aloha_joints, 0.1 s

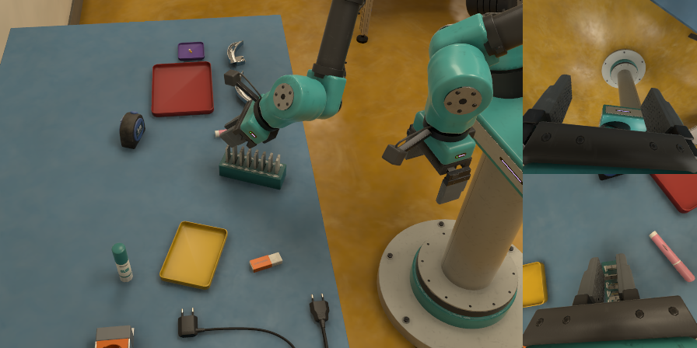R joints -18 53 102 -96 53 -48, 747 -83 113, 56 -43 -71, -61 -79 0, 19. L joints -11 16 115 -24 56 25, 516 268 269, 0 0 -100, 0 -100 0, 94. Camera 1028 817 1030, -24 -63 -74, -94 35 1
[-0.190, 0.272, 2.001, -0.417, 0.980, 0.445, 1.00, -0.311, 0.920, 1.781, -1.677, 0.917, -0.834, 0.21]

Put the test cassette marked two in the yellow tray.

[-0.191, 0.272, 2.001, -0.417, 0.980, 0.445, 1.00, -0.344, 0.896, 1.734, -1.594, 0.927, -0.924, 0.18]
